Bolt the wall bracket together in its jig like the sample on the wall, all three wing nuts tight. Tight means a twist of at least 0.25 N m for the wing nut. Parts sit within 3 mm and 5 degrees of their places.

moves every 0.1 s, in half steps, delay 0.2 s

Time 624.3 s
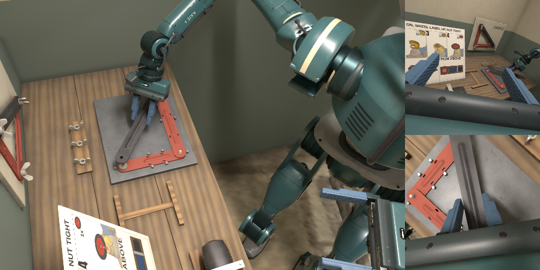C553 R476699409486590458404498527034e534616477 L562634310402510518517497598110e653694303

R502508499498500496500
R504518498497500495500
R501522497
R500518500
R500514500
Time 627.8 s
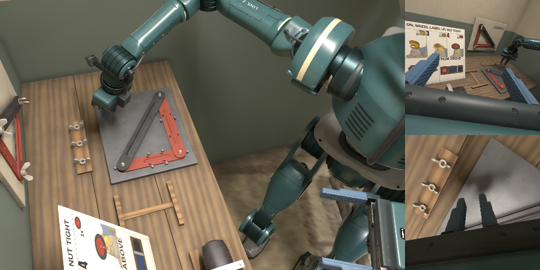C553 R452696411479597512552501585024e514624460 L563634310402510517517497598110e653694303

R459506495487608493500
R458508493488608495500
R456510494488606499500
R454510495488606502500e479514448
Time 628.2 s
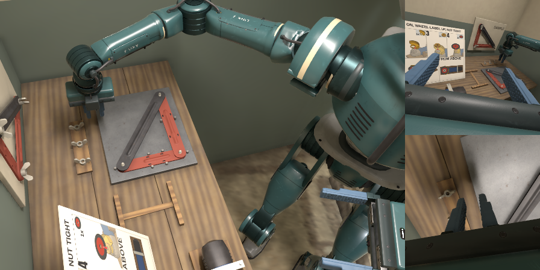C553 R443697410497599513598501520024e506635448 L563634310402510517517497598110e653694303

R454510495488602504500e485510451
R457510496489594506500
R469510497494570506500
R478506498496544505500
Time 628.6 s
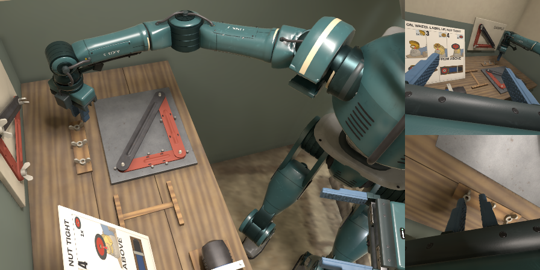C553 R433699409502600504584500446024e502639436 L563634310402509517517497598110e653694303

R488502499497522504500
hold
hold
hold
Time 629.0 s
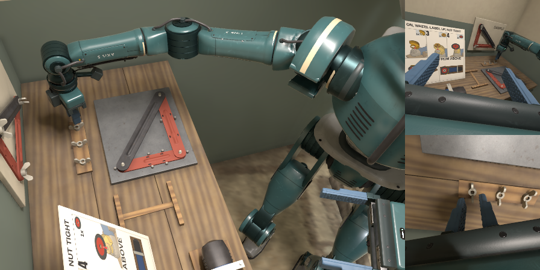C553 R429700408500600501564501423024e501641431 L563634310402509518517497598110e653694303

hold
R500518500
R502534499
R501538497
R500532500
R500522500
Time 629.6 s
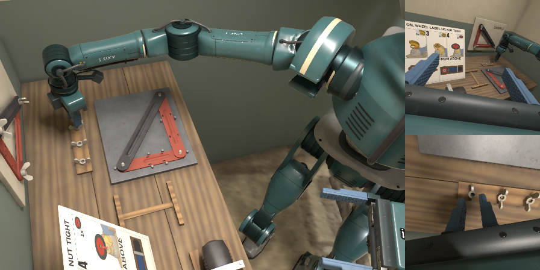C553 R429704408500600501565501424024e501642431 L563634310402509518517497598110e653694303

R500512500500500500476
hold
hold
hold
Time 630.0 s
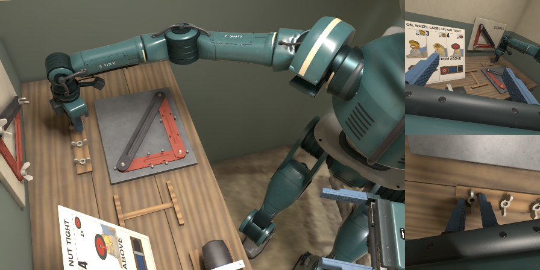C553 R429709408500600501565501424023e501644429 L563634310402509518517497598110e653694303

hold
hold
R500498500
R500482500
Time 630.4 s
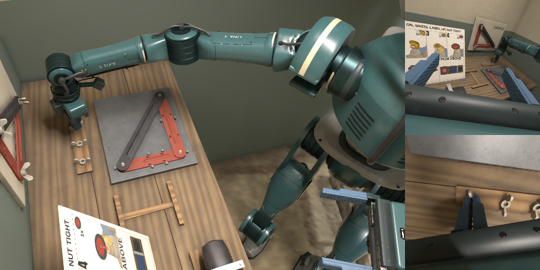C553 R429709408500600501564501424004e501644429 L563634310402509518517497598110e653694303

R501464502500498500500
R510442506500490500500
R522432511500478500500
R541446526500456500500
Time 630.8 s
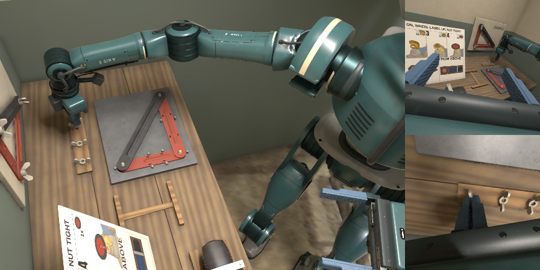C553 R430704409500600501566501424004e501642431 L562634310402509518517497598110e653694303

R560472536499434498500
R576488543499420498500
R586496549500410500500
R589500552500406500500
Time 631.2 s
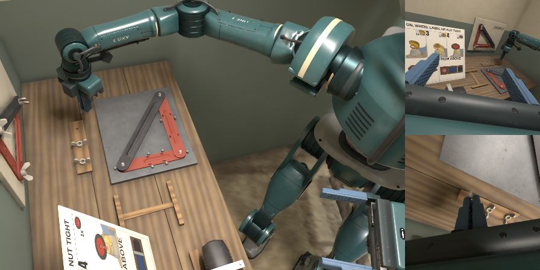C553 R439694415499600501589501454004e505635446 L562634310402509518517497598110e653694303

R589502552499406498500e561434567
R587502551499406498500e562440555
R587502551499408498500e565444549
R588504553502408499500
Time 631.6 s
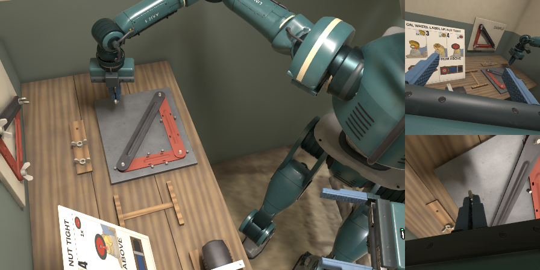C553 R459694426500600500598500522004e518620464 L563634310402509518517497598110e653694303

R586504549502410499500
R581504549502412499500
R571504543500422500500
R553504531500442500500e548486522
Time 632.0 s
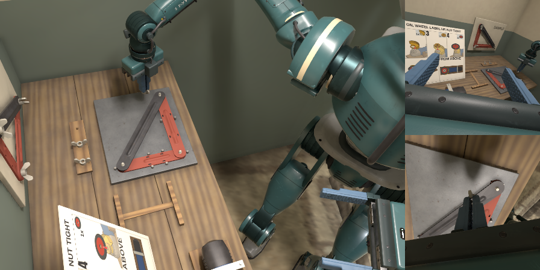C553 R477694437500600501562499578004e532608473 L563634310402509518517497598110e653694303

R533502519502464499500
R515502510501484497500
hold
R500500500500500500500
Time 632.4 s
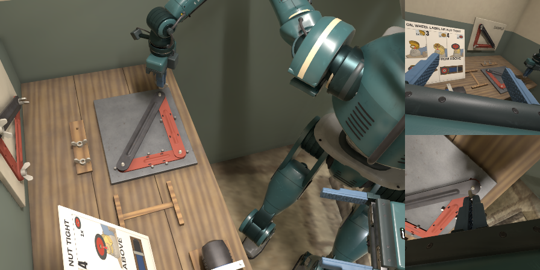C553 R487695443500600501528499596004e543604478 L563634310402509518517497598110e653694303

hold
hold
R498504501
R496512502
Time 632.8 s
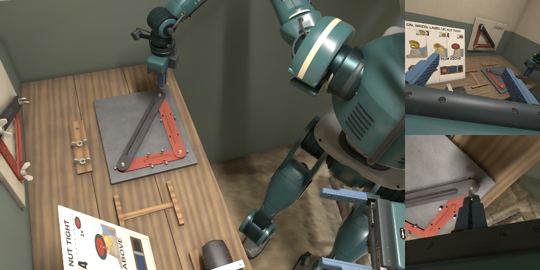C553 R487695443501600501528499596004e543604478 L563634310402509518517497598110e653694303

R494524501
R491530500
R494524501
R496516502
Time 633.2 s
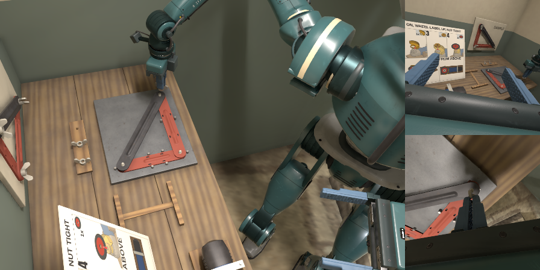C553 R487699443501600501528499596004e541605478 L563634310402509518517497598110e653694303

R498512501
R499510498
R500510500
R500510500500506500500
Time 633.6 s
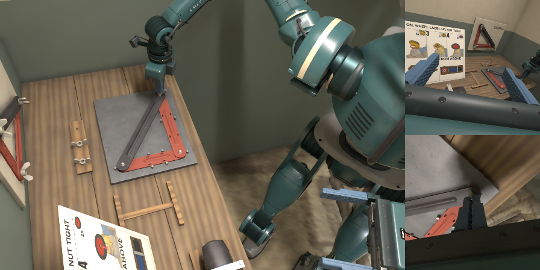C553 R486702444501600501528499596004e539606477 L563634310402509518517497598110e653694303

R500506500500546500500e497502499
R500504500500588500500
R500504500500608500500
R500504500500606500500e494494494
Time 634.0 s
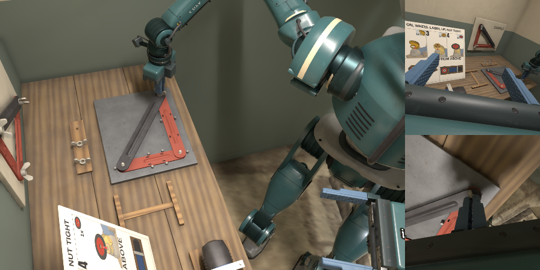C553 R486704444501600501549499587004e538607477 L563634310402509518517497598110e653694303

R500504500500566500500
R499504498500524500500
hold
hold
